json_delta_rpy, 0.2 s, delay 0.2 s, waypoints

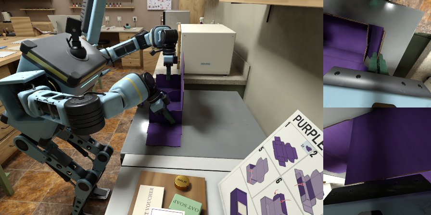R 598 -93 22, 57 3 -82, -6 100 0, 2. L 544 167 123, 1 -7 -100, -9 99 -7, 4. Base. Camera 681 -840 491, -15 87 -48, 99 17 0

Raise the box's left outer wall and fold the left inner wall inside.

{"right": {"position": {"x": -0.1, "y": 1.4, "z": -5.0}, "rotation": {"roll": 0.3, "pitch": -0.3, "yaw": 0.1}, "grip": 0.00}, "left": {"position": {"x": 0.0, "y": -0.8, "z": -0.4}, "rotation": {"roll": -0.6, "pitch": -0.2, "yaw": 0.0}, "grip": 0.00}, "base": {"forward": 0.0, "left": -0.2, "turn_left": 0.0}}
